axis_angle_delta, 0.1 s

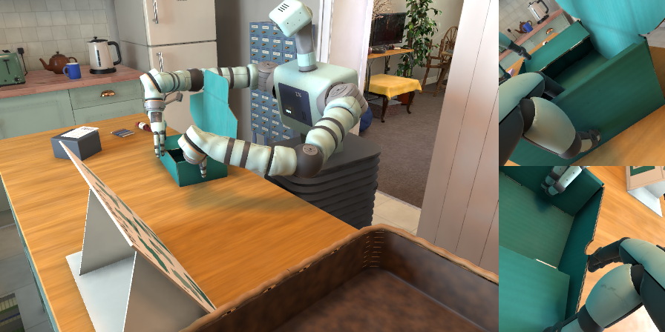R 608 -57 75, -9 -22 -97, 39 89 -24, 79, tips 15 -7 103, 17 80 106, 4 89 106. L 542 113 31, -25 -17 -95, 1 98 -17, 19, tips 12 -28 103, 13 -58 106, 4 -60 105. Base. Camera 912 1093 522, -44 -80 -41, -88 48 -1

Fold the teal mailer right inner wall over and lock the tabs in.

right position: 0.1 -0.1 -0.3; rotation: 0.77 -0.03 0.64 0.8; gripper: 7.6; thumb: -0.2 0.2 0.1; index: 0.1 -0.3 0.1; middle: 0.0 0.0 0.0
left position: 0.2 0.5 -0.6; rotation: 0.90 0.08 0.44 0.4; gripper: 0.0; thumb: 0.4 -2.2 -1.0; index: 0.3 2.7 -1.1; middle: 0.0 1.0 -0.4
base: 0.0 0.0 0.0
